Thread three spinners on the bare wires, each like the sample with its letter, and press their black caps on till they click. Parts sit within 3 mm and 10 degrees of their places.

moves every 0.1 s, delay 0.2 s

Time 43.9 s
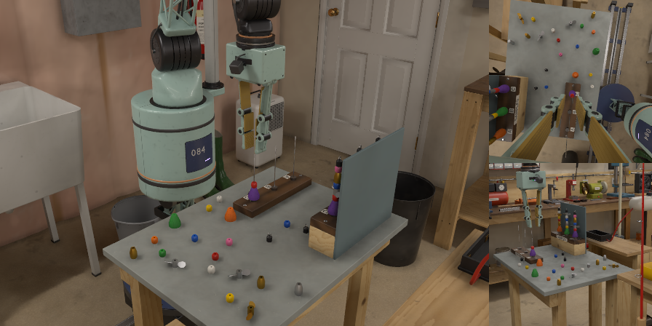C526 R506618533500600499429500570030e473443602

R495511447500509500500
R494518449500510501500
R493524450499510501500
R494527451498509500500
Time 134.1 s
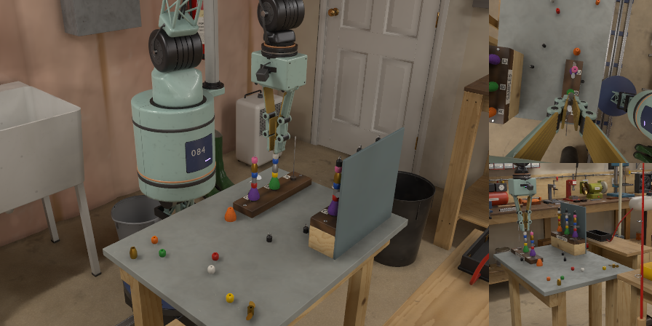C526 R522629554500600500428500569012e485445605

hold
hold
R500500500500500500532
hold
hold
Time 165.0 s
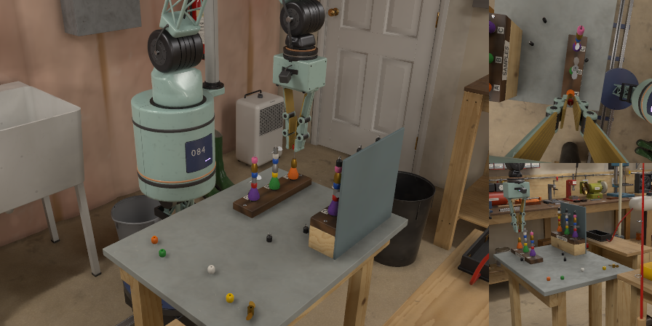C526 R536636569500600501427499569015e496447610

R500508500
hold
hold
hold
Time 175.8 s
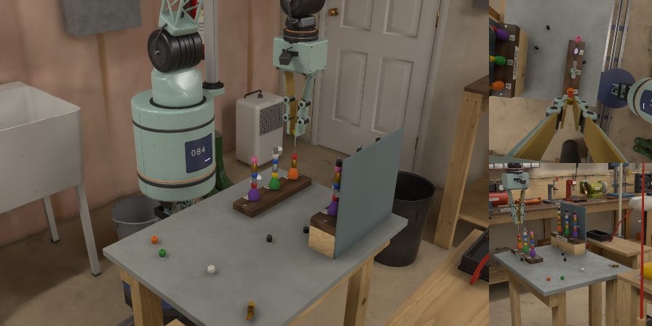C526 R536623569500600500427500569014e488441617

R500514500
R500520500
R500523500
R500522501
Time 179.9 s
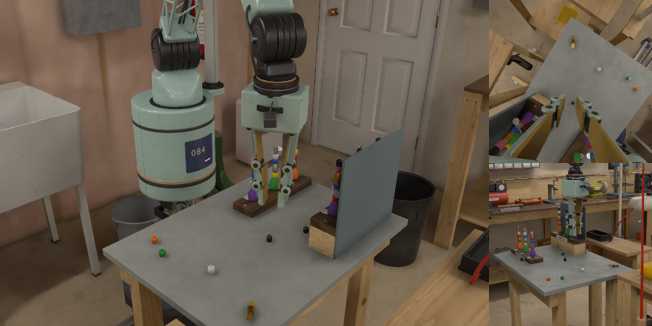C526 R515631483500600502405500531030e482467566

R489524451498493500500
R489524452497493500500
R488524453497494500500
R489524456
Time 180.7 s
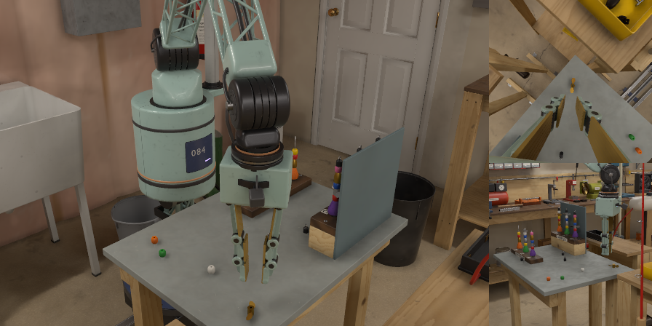C526 R505649444500600502401500517030e479496536

R497507490
R499503495
R500502498
hold
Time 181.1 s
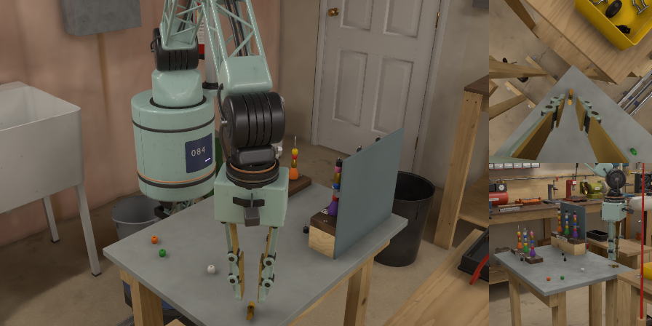C526 R504653437500600501401500517030e478503531

hold
R500506500
R500513500
R500519500
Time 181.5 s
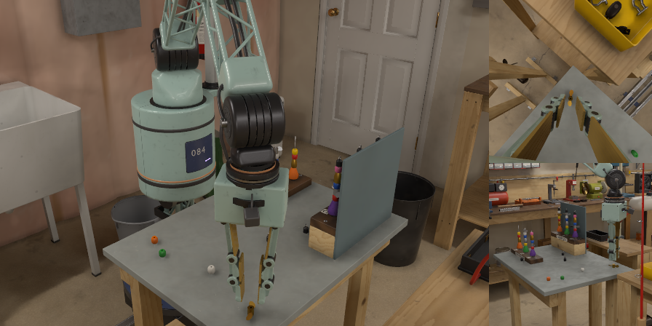C526 R504654437500600500401500517030e478503531

R500520500
R500516500
R500510500
R500504500
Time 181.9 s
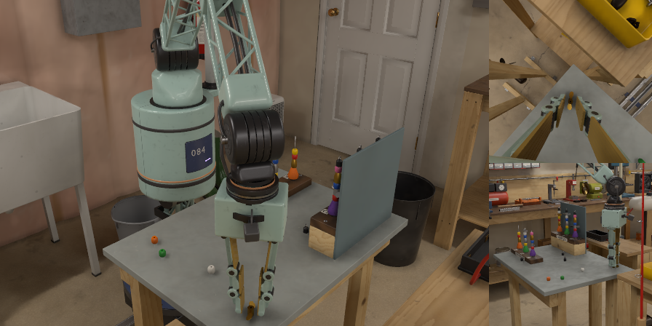C526 R504662437500600500401500517030e479507529

hold
hold
hold
R500500500500500500480
hold
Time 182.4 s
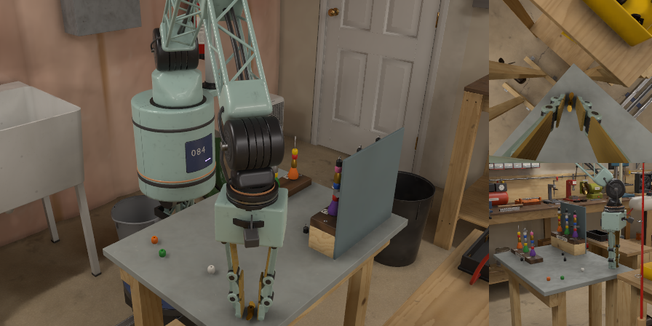C526 R504663437500600500401500517030e479508528

hold
hold
hold
R500500500500500500496
hold
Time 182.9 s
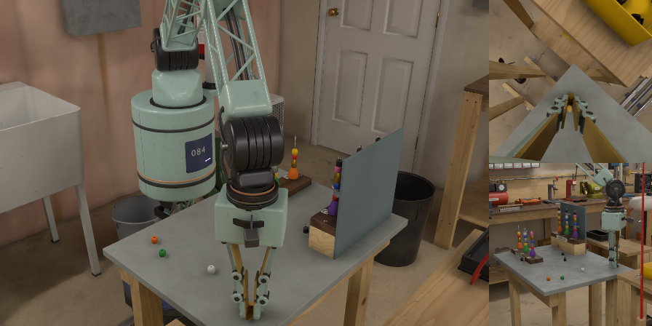C526 R504663437500600500401500517012e479508528

hold
R500494500
R500487503
R503481513500501500500
R506479525500503500500
R509477536501505501500
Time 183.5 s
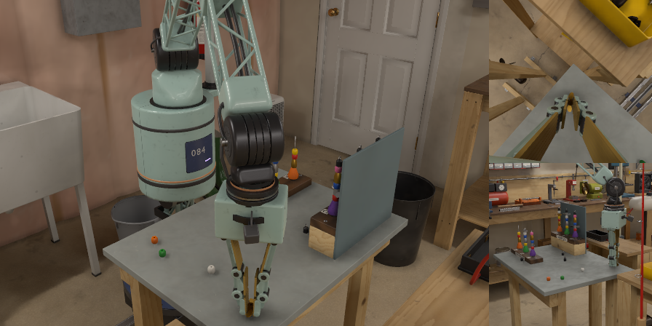C526 R504661437500600500401500517012e479506529

R510477544502506501500
R511480547502506501500
R511482549502506500500
R512483549502506500500
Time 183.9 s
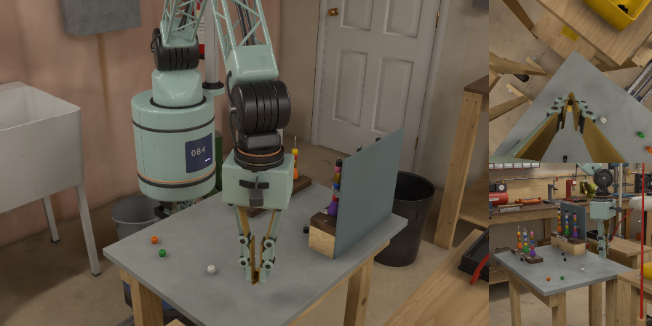C526 R508651452500600498403500523012e481491540

R511484549503507500500
R511484550503507500500
R511485550503506500500
R512485550503506500500
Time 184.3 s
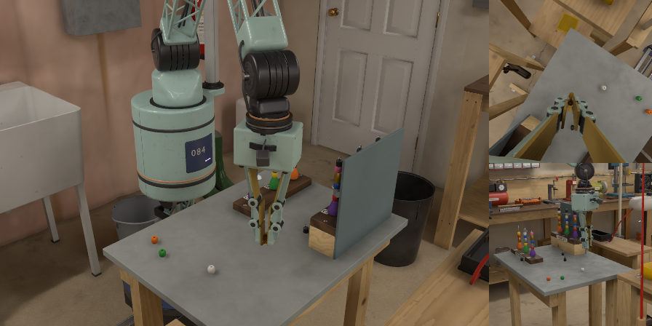C526 R513643473500600497406501533012e483477555

R512486550503506500500
R512487550503506500500
R512487549502506500500
R512487550502506500500
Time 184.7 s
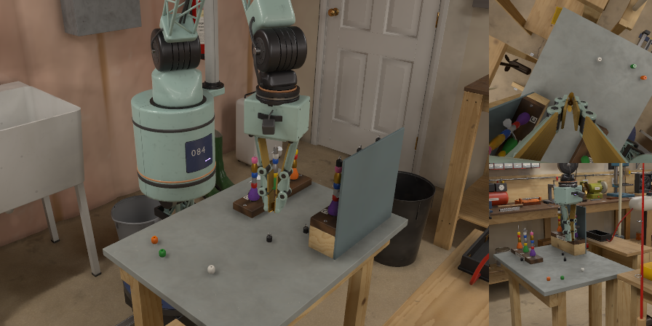C526 R518637495500600498409501542012e485465569

R512487551503506500500
R512488550503506500500
R512489550503506500500
R512489550503507500500
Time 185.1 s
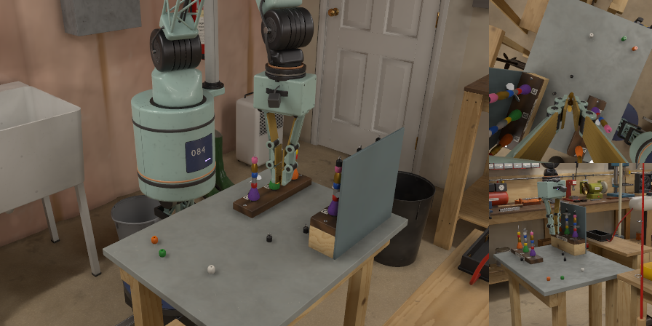C526 R524631517500600498414501551012e487455585

R512490550502507500500
R512490551502506500500
R512490551503506500500
R511492548503506500500
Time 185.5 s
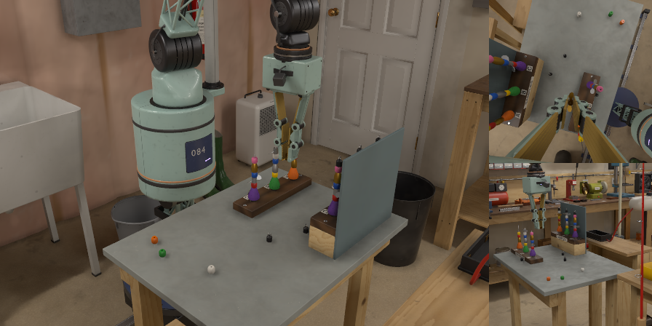C526 R529626539500600498419501559012e488448600

R510495543503505500500
R508497535503504499500
R506499527503503499500
R505500518502502499500
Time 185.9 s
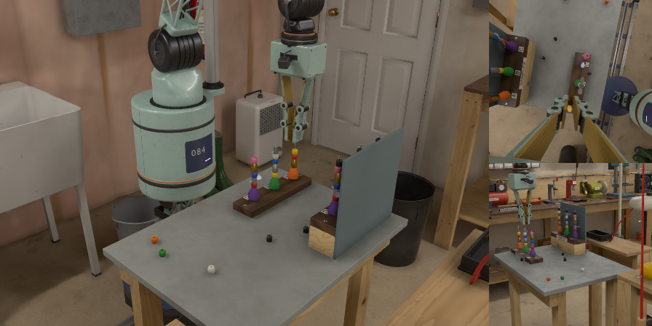C526 R534623560499600498425501566012e488443614

R504501510
R502501504
hold
R500500500501500500500
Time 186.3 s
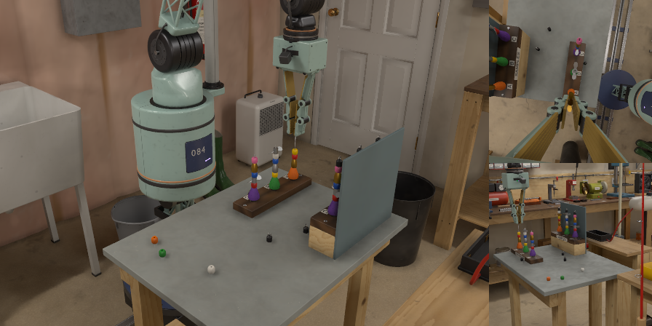C526 R536622569500600499427501568012e488441618

hold
hold
R500502500
R500504500
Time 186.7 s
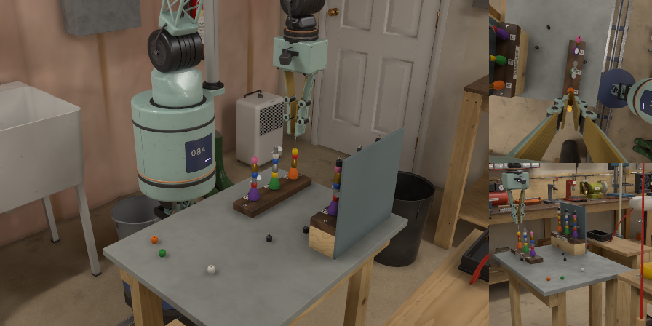C526 R536623569500600500427500568012e488441617

R500506500
R500506500
R500510500
R500513500
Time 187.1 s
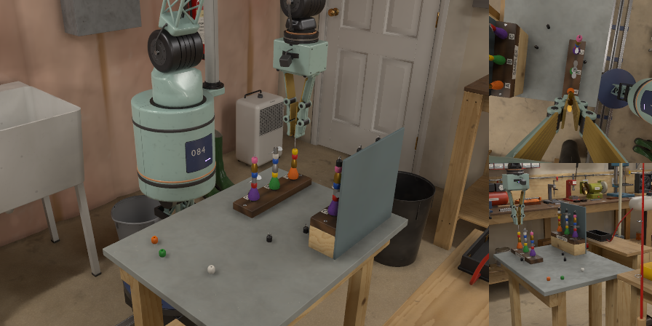C526 R536624569500600500427500568012e489442616

R500517500
R500517500
R500513500
R500508500
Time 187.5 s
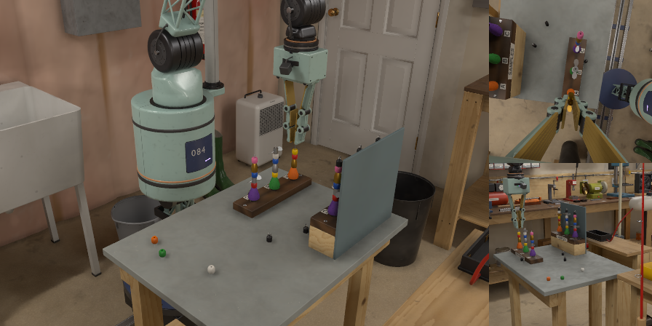C526 R536630569500600501427499568012e493445613

hold
hold
hold
R500500500
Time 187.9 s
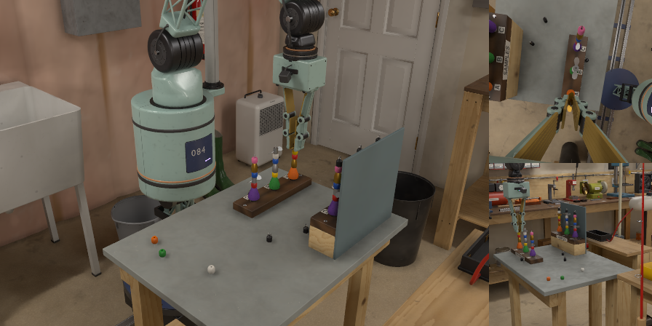C526 R536634569500600500427500568012e495446610

R500500500500500500517
R500500500
hold
hold
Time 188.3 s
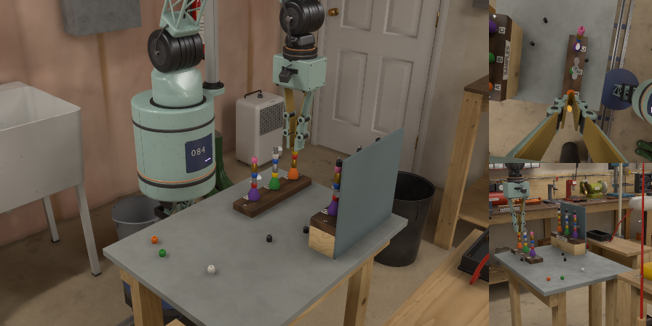C526 R536634569500600500427500568018e495446610

hold
hold
R500494500
R500487499
R497477496
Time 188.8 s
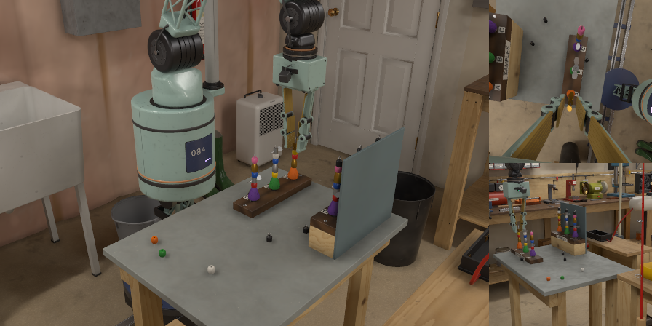C526 R536634569500600500427500568030e495446610

R494473489
R487475477
R482482464
R478491457
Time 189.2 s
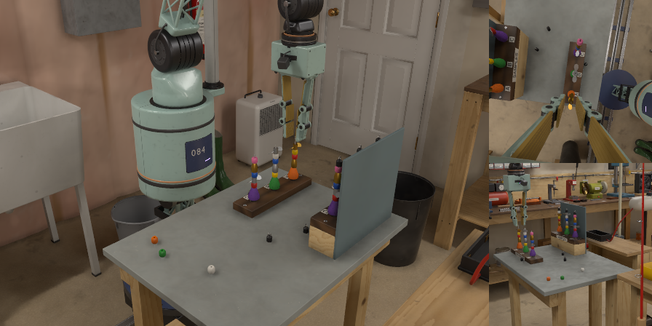C526 R534623566501600500427501568030e489442615

R476498455
R476504454
R476507453
R476510454
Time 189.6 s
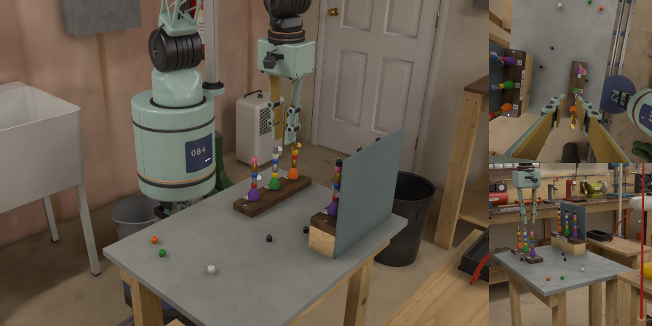C526 R525620547501600501427500568030e482443609

R476511455
R476513455
R476515454
R477517455
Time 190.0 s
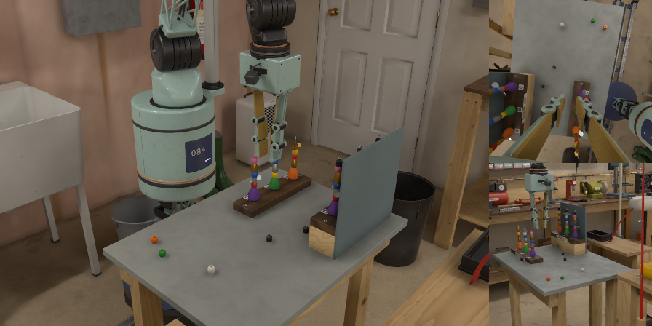C526 R514624527501600502427500568030e479448595

R477518456
R477519457
R477519457
R477521457
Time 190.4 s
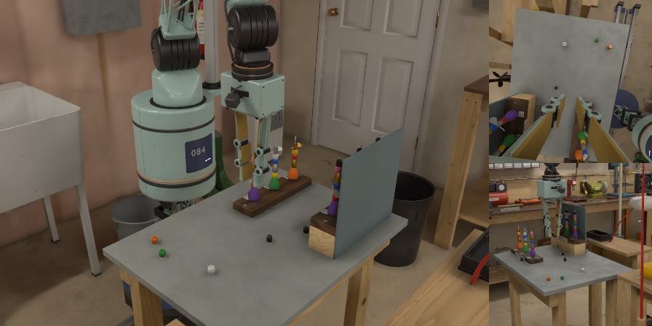C526 R504631508501600502427499568030e476455580

R478522458
R478524458
R478524459
R480524462
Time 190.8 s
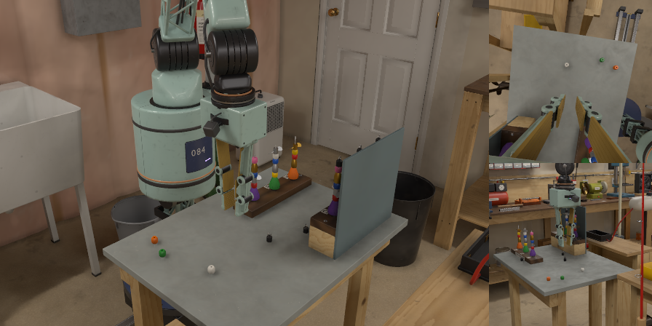C526 R494639490501600502427499568030e472465565

R482523467
R486520473
R489516480
R493511487
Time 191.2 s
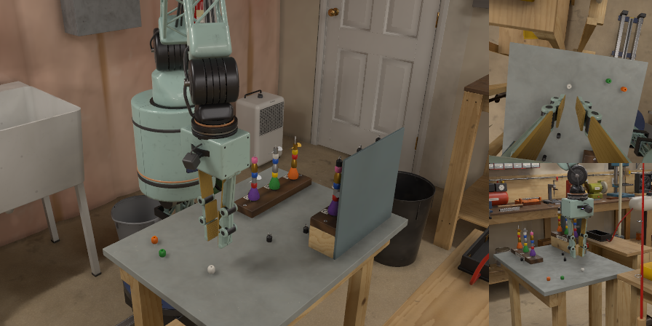C526 R486649474501600502427499568030e468476551

R496508492
R498504496
hold
hold
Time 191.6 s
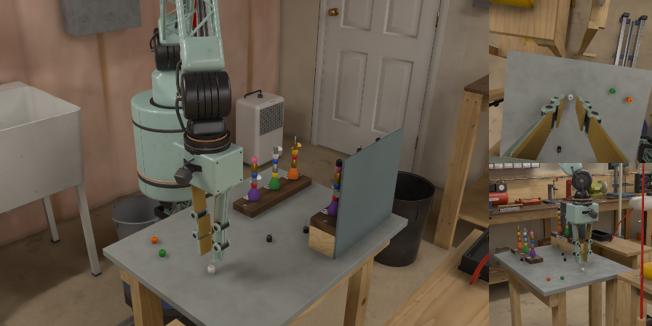C526 R483653469501600501427500568030e467481546

hold
R500505500
R500512500
R500519500
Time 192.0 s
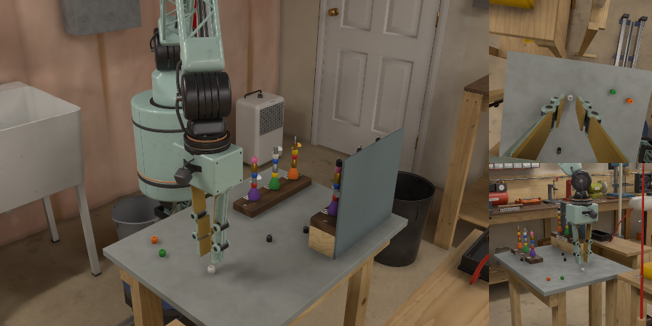C526 R483654469500600500427500568030e467481546

R500521500
R500516500
R500509500
R500504500
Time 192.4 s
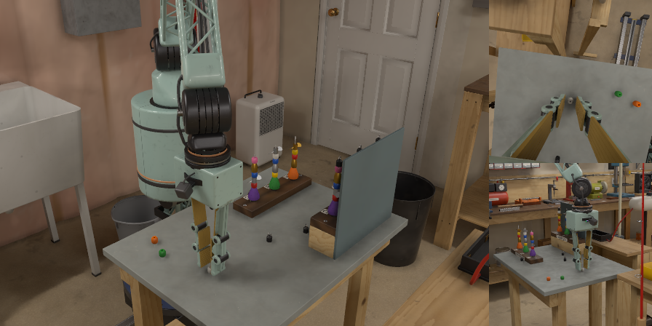C526 R483662469500600501427500568030e468485542

hold
hold
hold
R500500500500500500482
hold
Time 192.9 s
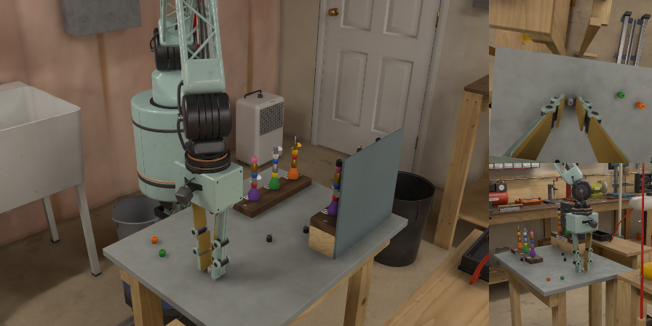C526 R483663469500600500427500568030e468487541

hold
hold
hold
hold
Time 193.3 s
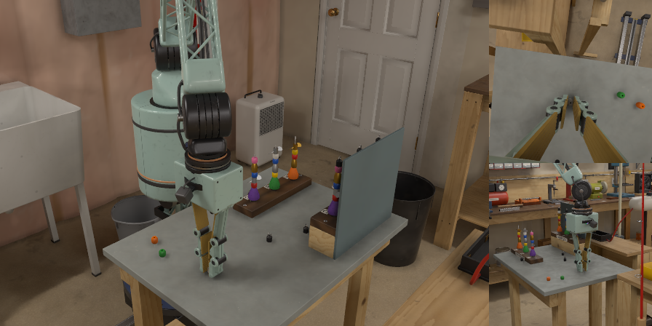C526 R483663469500600500427500568015e468487541

R500500500500500500495
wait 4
R500494501
R501486503
R506477512
R512472523
R517470533
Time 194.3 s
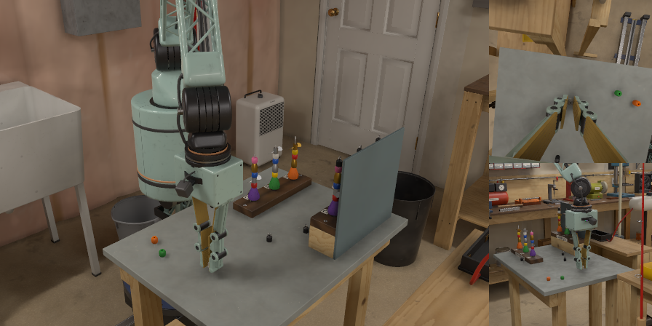C526 R483659470500600500427500568015e468484543

R520471538
R522474541
R522474543
R523476543
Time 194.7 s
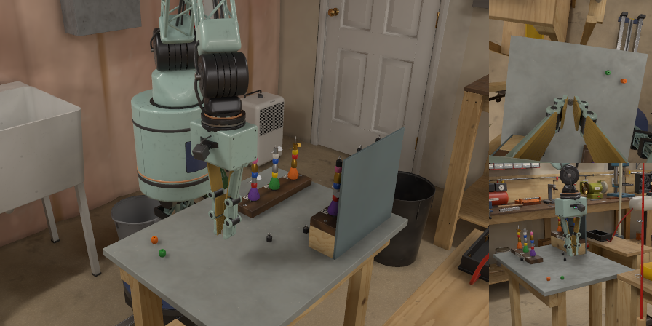C526 R491646484500600498427501568015e471472556

R523478544
R523480545
R523480545
R523481545
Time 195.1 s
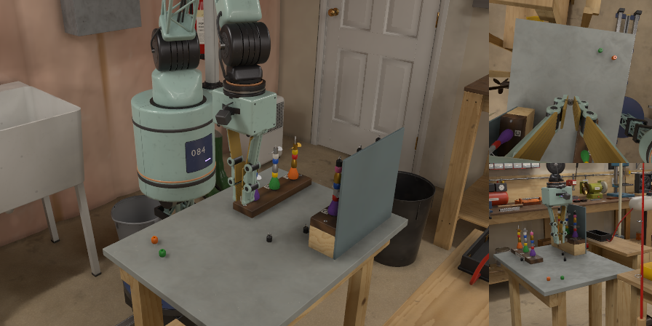C526 R501636504500600498427501568015e475460572

R523483545
R524484545
R524484546
R524486546
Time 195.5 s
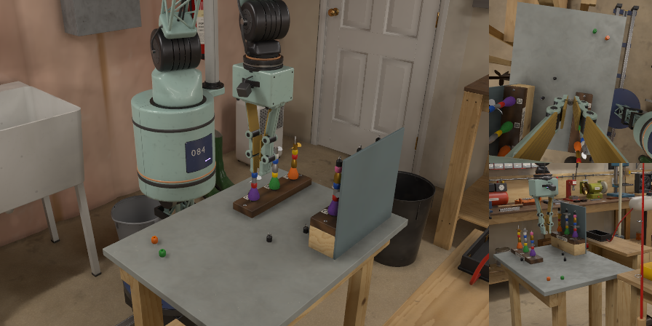C526 R512628523500600498427501568015e479451588

R524488547
R525490547
R525492547
R524496545
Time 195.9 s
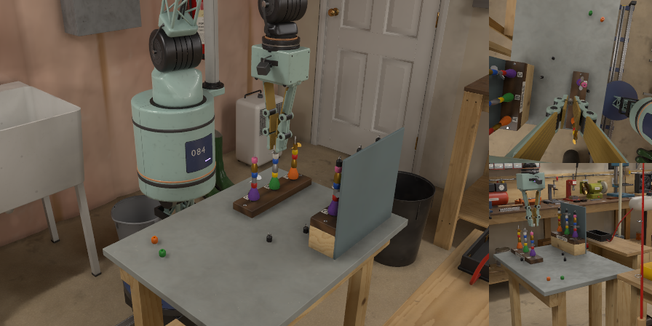C526 R522622544499600498427501568015e482444604

R522500541
R518503533
R514505526
R509506517
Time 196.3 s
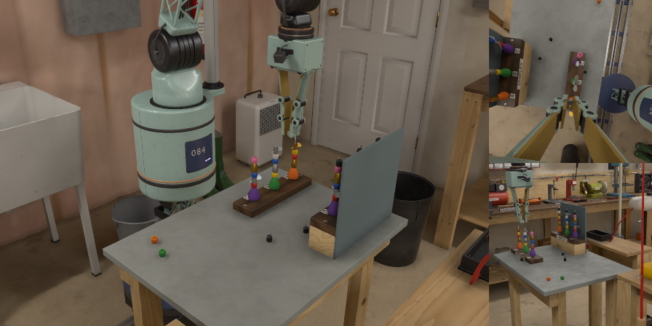C526 R533620563499600498427501568015e485441616

R505505510
R503503504
hold
hold
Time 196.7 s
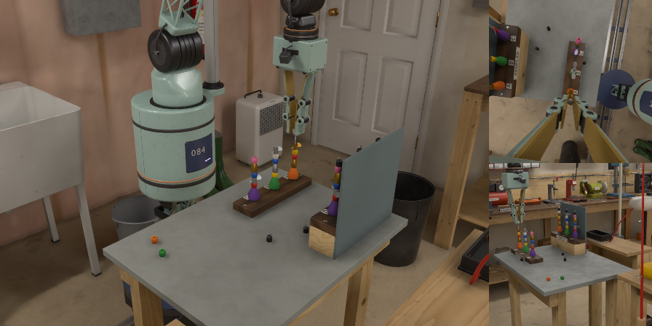C526 R536622569500600500427500568015e488441618

hold
R500502499
R500505499
R500506500
